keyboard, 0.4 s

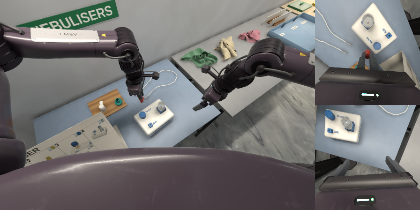R 206 485 296, -22 96 16, 59 0 81, 110. L -84 514 336, 6 100 -2, -16 -1 -99, 12. Base. Camera 1525, 0 88 48, 100 0 0

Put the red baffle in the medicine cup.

R> d1 L> d88 r12 s9 i1 x3
